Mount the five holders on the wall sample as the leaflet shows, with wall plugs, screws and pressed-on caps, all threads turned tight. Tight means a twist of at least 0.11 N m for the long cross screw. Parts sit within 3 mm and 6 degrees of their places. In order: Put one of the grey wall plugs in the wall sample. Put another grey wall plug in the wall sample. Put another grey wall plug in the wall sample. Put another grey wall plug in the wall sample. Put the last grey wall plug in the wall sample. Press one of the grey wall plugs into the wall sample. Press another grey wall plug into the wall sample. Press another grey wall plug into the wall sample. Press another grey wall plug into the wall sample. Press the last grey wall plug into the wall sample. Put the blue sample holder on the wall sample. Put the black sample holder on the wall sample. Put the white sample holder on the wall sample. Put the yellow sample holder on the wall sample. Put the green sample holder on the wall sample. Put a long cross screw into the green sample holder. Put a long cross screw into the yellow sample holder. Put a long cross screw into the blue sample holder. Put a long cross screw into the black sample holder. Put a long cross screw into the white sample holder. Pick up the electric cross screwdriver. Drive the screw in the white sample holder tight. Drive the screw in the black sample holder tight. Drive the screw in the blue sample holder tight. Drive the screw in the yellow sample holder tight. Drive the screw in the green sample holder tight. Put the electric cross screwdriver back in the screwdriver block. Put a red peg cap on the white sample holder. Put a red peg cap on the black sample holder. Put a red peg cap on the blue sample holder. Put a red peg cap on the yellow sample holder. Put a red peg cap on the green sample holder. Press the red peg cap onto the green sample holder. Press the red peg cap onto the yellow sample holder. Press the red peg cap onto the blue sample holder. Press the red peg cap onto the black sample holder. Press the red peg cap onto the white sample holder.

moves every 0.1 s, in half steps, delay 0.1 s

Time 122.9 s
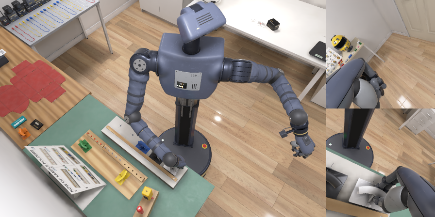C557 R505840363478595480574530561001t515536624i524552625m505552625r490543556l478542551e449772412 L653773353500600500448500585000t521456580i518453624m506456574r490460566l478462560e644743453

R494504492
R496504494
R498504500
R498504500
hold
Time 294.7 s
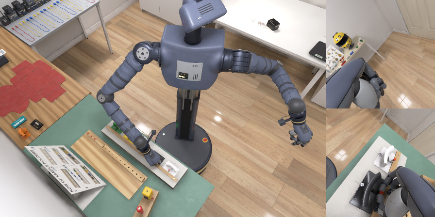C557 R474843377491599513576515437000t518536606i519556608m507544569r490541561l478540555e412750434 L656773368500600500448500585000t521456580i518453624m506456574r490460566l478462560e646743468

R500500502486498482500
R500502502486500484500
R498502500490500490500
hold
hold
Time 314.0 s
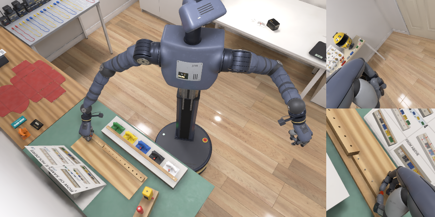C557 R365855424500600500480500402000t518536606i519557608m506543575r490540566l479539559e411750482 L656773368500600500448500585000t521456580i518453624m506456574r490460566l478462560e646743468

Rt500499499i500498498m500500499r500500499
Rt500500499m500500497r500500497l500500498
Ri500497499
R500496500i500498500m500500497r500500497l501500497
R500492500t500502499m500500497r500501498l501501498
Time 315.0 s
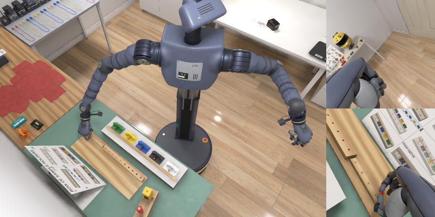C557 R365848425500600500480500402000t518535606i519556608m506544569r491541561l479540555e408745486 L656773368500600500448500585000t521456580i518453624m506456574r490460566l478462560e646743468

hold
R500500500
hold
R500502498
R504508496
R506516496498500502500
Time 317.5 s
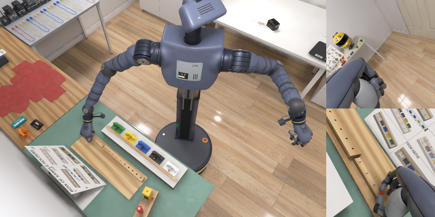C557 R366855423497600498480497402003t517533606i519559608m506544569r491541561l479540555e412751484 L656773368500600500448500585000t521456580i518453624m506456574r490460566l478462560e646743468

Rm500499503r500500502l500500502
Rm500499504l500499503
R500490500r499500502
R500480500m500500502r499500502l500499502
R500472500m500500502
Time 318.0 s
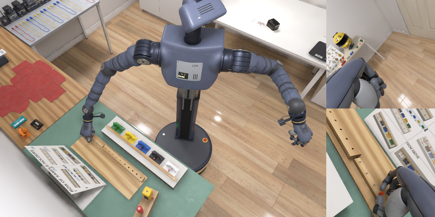C557 R366853423497600498480497402004t517533606i518561608m506543572r490541564l479539559e411749485 L656773368500600500448500585000t521456580i518453624m506456574r490460566l478462560e646743468

R500468500r500500502e480464515
R500480500e484474508
R500494500r500499501e494492502
hold
hold
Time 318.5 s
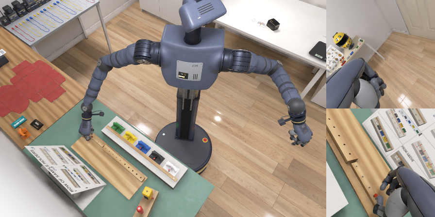C557 R367848423497600498480497402004t517533606i518561608m506543574r490540566l478539559e408744487 L656773368500600500448500585000t521456580i518453624m506456574r490460566l478462560e646743468

R498496502502500498500
R496492502504500496500
R498494502502500496500
hold
hold
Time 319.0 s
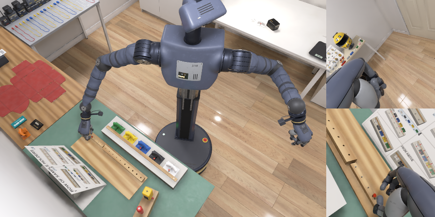C557 R366847423500600499480499402004t517533606i518561608m506543574r490540566l478539559e407743487 L655773368500600500448500585000t521456580i518453624m506456574r490460566l478462560e646743468

hold
R500514500
R500528498
R500530498
R500526500
R502518500
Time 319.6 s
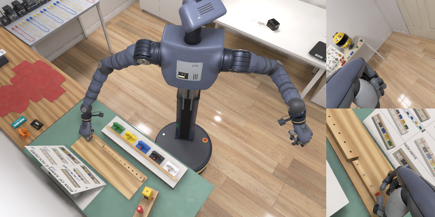C557 R366853423500600499480499402004t517533606i518561608m506543574r490540566l478539559e410749483 L656773368500600500448500585000t521456580i518453624m506456574r490460566l478462560e646743468

R500510500
hold
hold
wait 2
Rt500504501i501495500
hold
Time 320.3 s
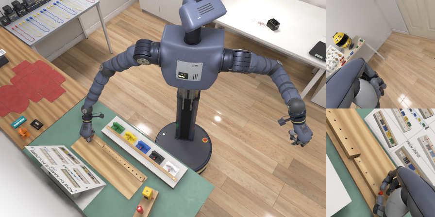C557 R366855423500600499480499402004t517533606i518561608m506543574r490540566l478539559e411750482 L656773368500600500448500585000t521456580i518453624m506456574r490460566l478462560e646743468

Rt500504500i501494499
Rt500501500i500497500
Rt500500498i500498498m500501499r500500499
Rm500500497r500500497l501501498
Rt501502498i501497498
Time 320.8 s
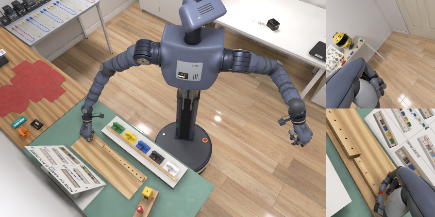C557 R366855423500600499480499402000t517535606i519556608m506543573r490540566l478539559e411750482 L656773368500600500448500585000t521456580i518453624m506456574r490460566l478462560e646743468

R500496500m500500497r500500497l501500497
R500492500i500498500m500500497r500501498l500500498
R500486500t500502500r500501498
R500482500
R500474500r500501499l500500499
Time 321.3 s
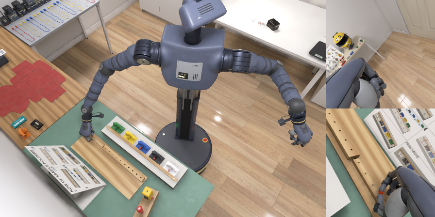C557 R366852423500600500480499402000t518535606i519556608m506543569r490541562l479540556e409747484 L656773368500600500448500585000t521456580i518453624m506456574r490460566l478462560e646743468

R500470500
R500480500
hold
hold
R500500500
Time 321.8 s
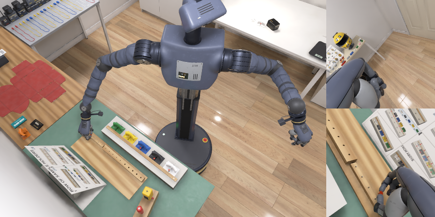C557 R366848423500600499480499402000t518535606i519556608m506543569r490541561l478540555e407743487 L656773368500600500448500585000t521456580i518453624m506456574r490460566l478462560e646743468

R504494500500498500500
R518470498502490498500
R540444495504478494500
R574436488506460486500e458418503
R603442481508446482500
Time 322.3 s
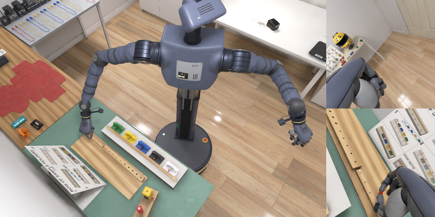C557 R376838422504600503497503400000t518535606i519556608m506543569r490541561l478540555e401731489 L655773368500600500448500585000t521456580i518453624m506456574r490460566l478462560e646743468

R615462475508438486500
R621482473508434492500
R625492471510434502500
R627498471510436512500
R617504477508444516500e489500454
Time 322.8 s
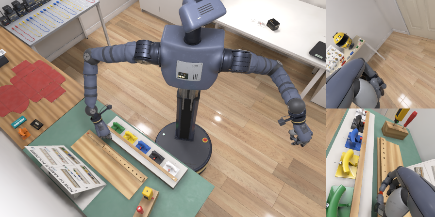C557 R412833415498599516559514420000t518535606i519556608m506543569r490541561l478540555e395723479 L655773368500600500448500585000t521456580i518453624m506456574r490460566l478462560e646743468

R606508485506454516500
R590514488504464516500
R564528494502476510500
R536528497502486506500
R514516500
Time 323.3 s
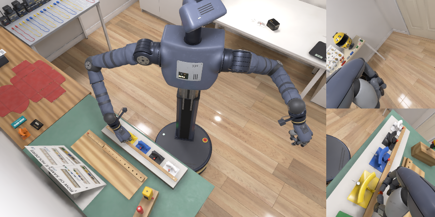C557 R429838413483597516574523437000t518535606i519556608m506543569r490541561l478540555e397732473 L656773368500600500448500585000t521456580i518453624m506456574r490460566l478462560e646743468

R502504500500498500500
R500500500
hold
R502504500
R504514498
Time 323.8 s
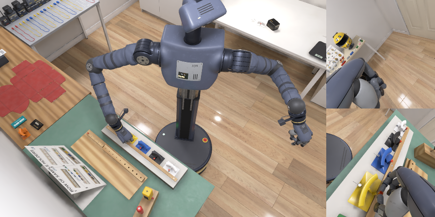C557 R430839413483597516575523438000t518535606i519556608m506543569r490541561l478540555e398733473 L656773368500600500448500585000t521456580i518453624m506456574r490460566l478462560e646743468

R504516498
R502510498
R500506500
hold
hold
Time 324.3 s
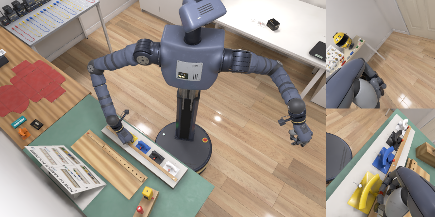C557 R430841412483597516575523438000t518535606i519556608m506543569r490541561l478540555e399736473 L656773368500600500448500585000t521456580i518453624m506456574r490460566l478462560e646743468

hold
R500502500500500502500
hold
R500502500
R500502500
R500502500
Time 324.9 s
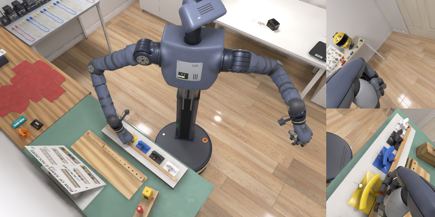C557 R430842412482597516575524438000t518535606i519556608m506543569r490541561l478540555e399736473 L656773368500600500448500585000t521456580i518453624m506456574r490460566l478462560e646743468

R498502502
hold
R496502502
Ri501497498
R498502502
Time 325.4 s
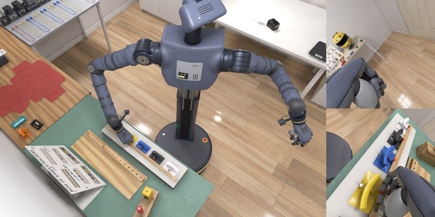C557 R430842413482597516575524438000t518535606i519556608m506543569r490541561l478540555e399736473 L656773368500600500448500585000t521456580i518453624m506456574r490460566l478462560e646743468

hold
R498502502
hold
hold
R500502500
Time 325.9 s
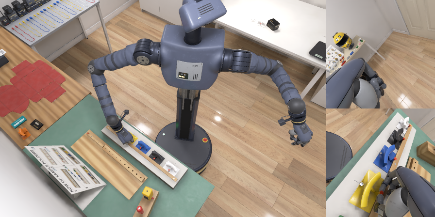C557 R430842413482597516575524438000t518535606i519555607m506543569r490541561l478540555e399736473 L656773368500600500448500585000t521456580i518453624m506456574r490460566l478462560e646743468

hold
R500500500500500498500
R500500500496498492500
R500500500490498488500i500498500
R498500502486500486500
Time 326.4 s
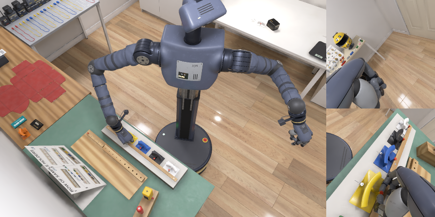C557 R430843413486598514576520438000t518535606i519555607m506543569r490541561l478540555e399736473 L656773368500600500448500585000t521456580i518453624m506456574r490460566l478462560e646743468

R498502502486502484500
R500502502486500484500
R500502500486500484500
R498502500490500490500
hold
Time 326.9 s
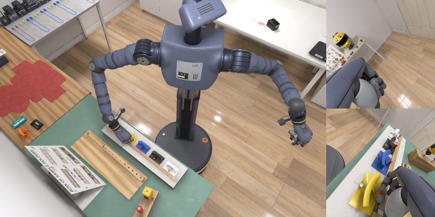C557 R430843413501600502577501436000t517535606i519555608m506543569r490541561l478540555e401738478 L656773368500600500448500585000t521456580i518453624m506456574r490460566l478462560e646743468

R500500500
hold
Ri500499499
Rt500501500i500499500
Rt500499500i500501500
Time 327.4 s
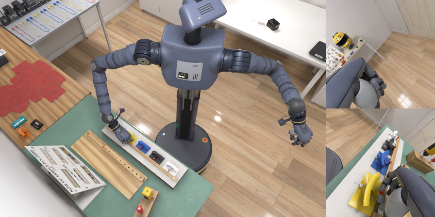C557 R430843413501600501577500437000t517535606i519556608m506543569r490541561l478540555e401738479 L656773368500600500448500585000t521456580i518453624m506456574r490460566l478462560e646743468

Rt500498500i500502500
Rt500496501i500504500
Rt500495501i499504500
Rt500497500i499505500m500500501r500500501l500500501
Rt500500499m500500503r500500502l500500502
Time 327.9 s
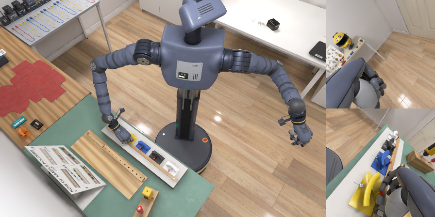C557 R430843413501600501577500437006t517531607i518560608m506543569r490541561l478540555e401738479 L656773368500600500448500585000t521456580i518453624m506456574r490460566l478462560e646743468

R500498500m500500502l501499503
R500488500m500500502r500500502
R500476500m500500502r500500502l500500502
R500462500r500500502l500500502
R500454500m500500502
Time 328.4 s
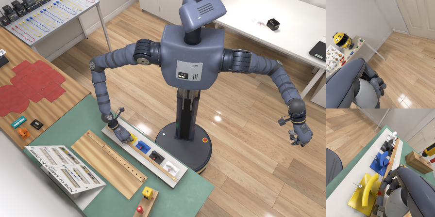C557 R430838413501600501577500437006t517531606i518563608m506543572r490541564l478539559e399733479 L656773368500600500448500585000t521456580i518453624m506456574r490460566l478462560e646743468

R500470500m500501502r500499501
R500490500r500499501
hold
hold
R492480502500502500500i500499499
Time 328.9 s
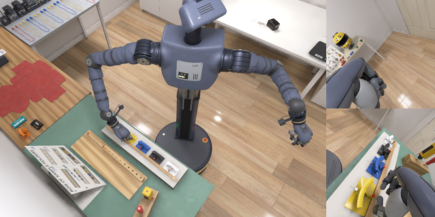C557 R430834413501600501577500437007t517531606i518563608m506544574r490540566l478539560e397729479 L656773368500600500448500585000t521456580i518453624m506456574r490460566l478462560e646743468

R482462506500506500500t500503499i500496498m500500499r500500499l501500499
R458470511500514500500t500501500i500499499m500499500r500500501l501500500
R434492516500522500500t501504499i501496499m500500499r500500499l500500499
R407508524500534500500t501507497i501493497m500500497r500500497l500500498
R393518527500544500500t501509496i502492496m500500497r500500497l501500497
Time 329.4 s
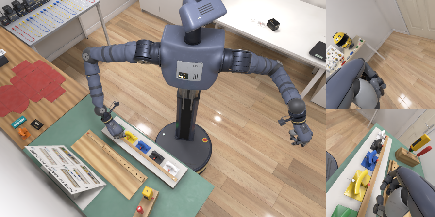C557 R415829416501600501565500424000t518536605i519558606m506544573r490540565l479539559e395721482 L656773368500600500448500585000t521456580i518453624m506456574r490460566l478462560e646743468

R387522527500552500500t499497502i499503502m500500502r500500501l500500501
R387522527500556502500t499494503i499506503m500500502l500500502e529532549
R387520529500558502500m500500502l500500502e531536543
R387520529500558502500m500500501r500500501e529538531
R387522527500556504500e524538515
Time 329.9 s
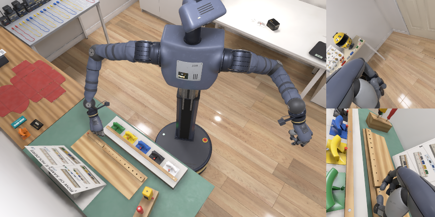C557 R381835425501600500512500401004t517533606i518561608m507543574r490540566l479539559e402729493 L656773368500600500448500585000t521456580i518453624m506456574r490460566l478462560e646743468

R391524525500552502500e516536498
R399526522500542502500e510538482
R416532518500532502500
R444542511500520502500
R472548505502510502500
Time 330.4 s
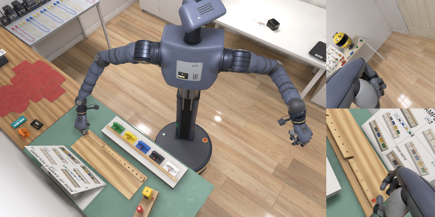C557 R359843430500600499482499402004t517533606i518561608m507543574r490540566l479539559e406741489 L655773368500600500448500585000t521456580i518453624m506456574r490460566l478462560e646743468

R490532500
R500512498500502502500
hold
hold
R498514500
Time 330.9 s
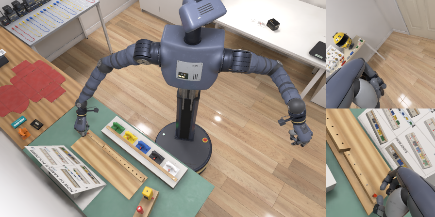C557 R358847430500600500480500402004t517533606i518561608m507543574r490540566l479539559e408745486 L656773368500600500448500585000t521456580i518453624m506456574r490460566l478462560e646743468

R498530500
R502532500
R500524500
R500516500
R502510500
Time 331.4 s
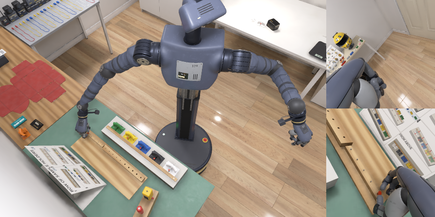C557 R358854430500600500480500402004t517533606i518561608m507543574r490540566l479539559e411752479 L656773368500600500448500585000t521456580i518453624m506456574r490460566l478462560e646743468

R502504500
hold
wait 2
Rt500504500i500496500
Rt500505500i500495500
hold
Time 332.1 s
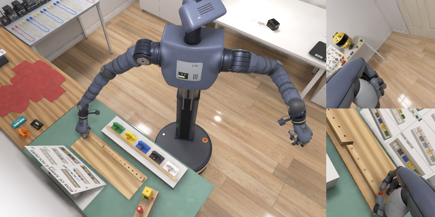C557 R358855430499600500480500402000t517536606i518558608m507543574r490540566l479539559e412752479 L656773368500600500448500585000t521456580i518453624m506456574r490460566l478462560e646743468

Rt500499500i500499500
Rt500499499i500498499m500500499r500500499l500500499
Rm500500497r500500497l500501498
Rt501502499i501497499
R500496500m500500497r500500497l501500498
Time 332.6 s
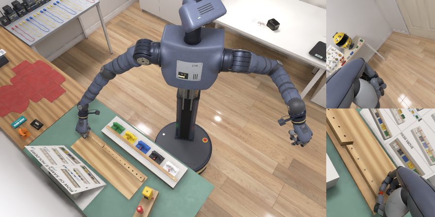C557 R358855430499600500480500402000t517535606i519557608m507543572r490540563l478540558e412752479 L656773368500600500448500585000t521456580i518453624m506456574r490460566l478462560e646743468

R500492500m500500497r500501498l500500498
R500486500t500502499i500498499r500501498
R500482500
R500474500m500500499
R500470500l501501499
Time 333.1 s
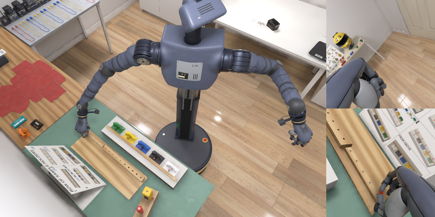C557 R358849430499600500480500402000t517536606i519556608m507543569r490541561l478540556e410748483 L656773368500600500448500585000t521456580i518453624m506456574r490460566l478462560e646743468

R500480500
hold
hold
R500500500
R502496500500498500500
R512474502502492498500e484466518
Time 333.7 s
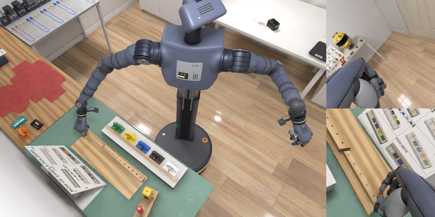C557 R359847430500600500481500402000t517536606i519556608m507543568r490541561l479541555e409746486 L655773368500600500448500585000t521456580i518453624m506456574r490460566l478462560e646743468

R528454501504482498500e471438529
R560452499508464498500
R590462500512446498500
R598470500514438498500
R594476498516434498500e468444481
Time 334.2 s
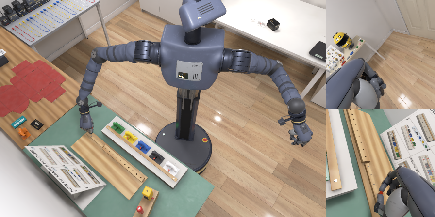C557 R379836431498599510524510404000t517536606i519556608m507543568r490541561l479541555e401728492 L656773368500600500448500585000t521456580i518453624m506456574r490460566l478462560e646743468

R594482498516432500500e467446467
R594486498516434502500
R600492500514438504500
R598498502512444504500
R570516502508462504500
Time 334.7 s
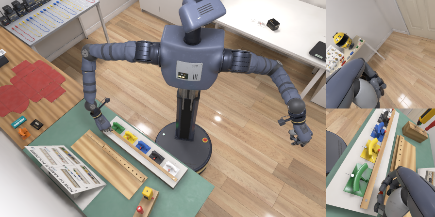C557 R402834431487597518569523432000t517536606i519556608m507543568r490541561l479541555e394717482 L655773368500600500448500585000t521456580i518453624m506456574r490460566l478462560e646743468

R538530499502480502500
R516524500
R504510500
hold
hold
